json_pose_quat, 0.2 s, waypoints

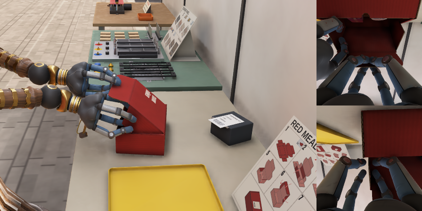R 574 -133 126, 94 -18 -27, 32 64 70, 33, tips 0 -26 179, 26 0 178, 0 26 179, -26 0 179. L 533 8 206, 98 -18 -11, 6 71 -71, 3, tips 0 11 177, 11 1 178, -1 -12 178, -11 -1 178. Base. Camera 486 -1291 705, 14 90 -41, 99 -14 3
{"right": {"position": [0.574, -0.133, 0.126], "rotation": [0.573, 0.383, 0.700, 0.186], "gripper": 0.033, "thumb": [0.000, -0.026, 0.179], "index": [0.026, 0.000, 0.178], "middle": [0.000, 0.026, 0.179], "ring": [-0.026, 0.000, 0.179]}, "left": {"position": [0.533, 0.008, 0.206], "rotation": [0.591, -0.221, 0.710, -0.312], "gripper": 0.003, "thumb": [0.000, 0.011, 0.177], "index": [0.011, 0.001, 0.178], "middle": [-0.001, -0.012, 0.178], "ring": [-0.011, -0.001, 0.178]}, "base": [0.000, 0.000, 0.000]}

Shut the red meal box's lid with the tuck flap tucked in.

{"right": {"position": [0.565, -0.131, 0.129], "thumb": [0.000, -0.027, 0.178], "index": [0.026, -0.001, 0.178], "middle": [0.000, 0.027, 0.179], "ring": [-0.026, -0.001, 0.178]}, "left": {"position": [0.532, 0.008, 0.207], "rotation": [0.592, -0.221, 0.709, -0.313], "gripper": 0.000, "thumb": [0.000, -0.009, 0.163], "index": [-0.020, -0.001, 0.155], "middle": [0.000, 0.019, 0.155], "ring": [0.021, 0.000, 0.153]}}
